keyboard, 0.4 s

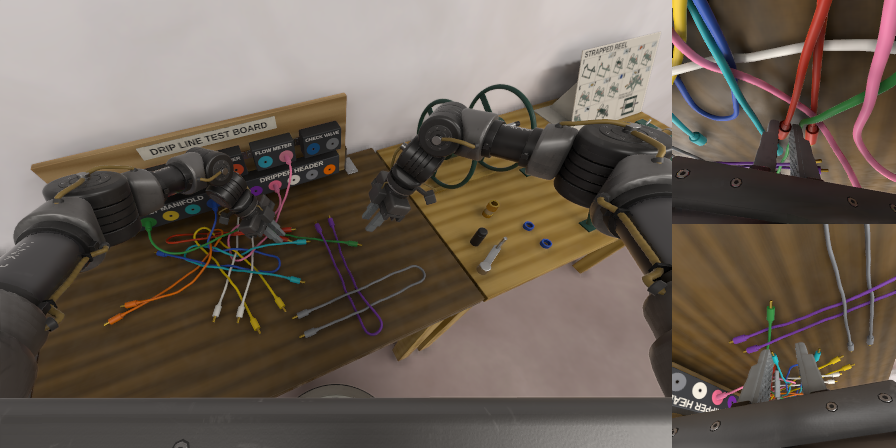R 84 584 429, -41 91 -7, 17 0 -98, 28. L -165 701 460, 48 87 -9, 20 -1 98, 14. Base. Head 0 54. Camera 723, 0 81 58, 100 0 0

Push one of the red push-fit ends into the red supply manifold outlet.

L> a30 r60 w6 x14
